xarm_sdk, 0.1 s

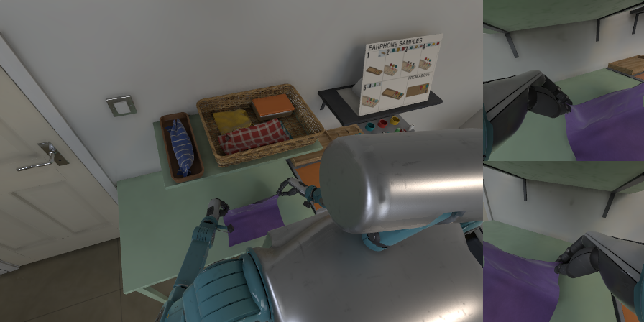R 397 -131 133, 17 57 -80, 98 0 20, 0, tips 15 41 125, 23 49 125, 7 48 126. L 396 126 135, 17 -57 -80, -98 0 -20, 0, tips 12 -42 124, 21 -49 125, 4 -50 126. Base. Camera -12 260 1095, 53 -24 -81, -33 -94 6
right.set_servo_cartesian([397.0, -130.9, 132.7, 165.8, -33.9, 98.1])
right.set_gripper_position(0)
right.move_thumb(15.5, 41.1, 125.0)
right.move_index(22.5, 49.0, 125.3)
right.move_middle(6.8, 47.8, 125.7)
left.set_servo_cartesian([395.9, 125.8, 134.7, -165.9, -34.3, -97.8])
left.set_gripper_position(0)
left.move_thumb(11.8, -42.1, 124.1)
left.move_index(21.1, -49.5, 125.3)
left.move_middle(3.9, -49.5, 126.1)
base.move(0.0, 0.0, 0.0)

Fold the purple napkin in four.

right.set_servo_cartesian([395.4, -130.2, 127.8, 164.4, -33.8, 98.9])
right.move_thumb(17.5, 67.4, 113.7)
right.move_index(19.5, 32.3, 117.9)
right.move_middle(5.1, 39.8, 121.3)
left.set_servo_cartesian([395.3, 126.2, 128.8, -164.0, -34.1, -98.9])
left.move_thumb(17.9, -66.3, 113.5)
left.move_index(19.2, -32.7, 117.1)
left.move_middle(4.9, -39.8, 120.7)
base.move(-0.1, 0.0, 0.0)
